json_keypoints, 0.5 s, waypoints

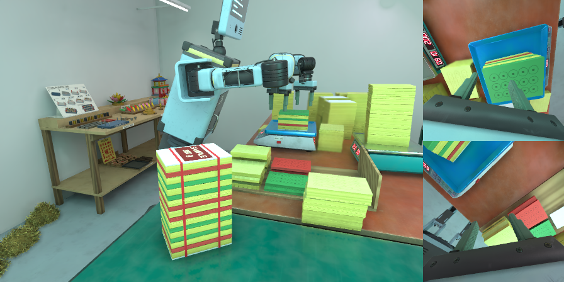R 393 -53 257, 0 -2 -100, 84 -55 1, 67. L 535 131 258, 2 1 -100, -84 55 -1, 67. Base. Camera 353 -1402 464, -21 94 -27, 98 21 -2
{"right": {"points": [393.3, -51.0, 376.8, 356.4, -29.2, 256.6, 429.3, -76.8, 257.1]}, "left": {"points": [533.5, 129.6, 377.5, 499.0, 155.0, 257.3, 571.8, 107.2, 257.8]}, "base": [0.0, 0.0, 0.000]}

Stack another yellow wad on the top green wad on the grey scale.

{"right": {"points": [364.6, -155.1, 339.0, 335.1, -125.9, 218.8, 390.4, -189.3, 219.3]}, "left": {"points": [525.7, 20.8, 338.2, 499.5, 52.7, 218.0, 554.9, -10.5, 218.5]}, "base": [0.0, -0.1, 0.000]}
